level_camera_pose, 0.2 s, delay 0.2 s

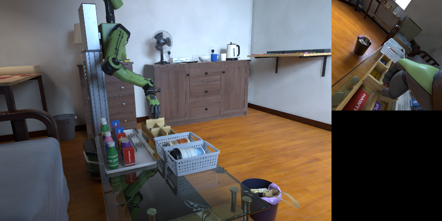R -83 373 1367, -6 100 -7, 38 -4 -92, 14, tips 15 32 125, 24 61 125, 6 62 125, -10 40 65. Base. Camera 903, -1 24 97, 100 4 0
R479593592494600493538496408014t500500500i500500500m500500500r500500500 B500500500

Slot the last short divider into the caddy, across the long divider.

R478594594499600500539500408014
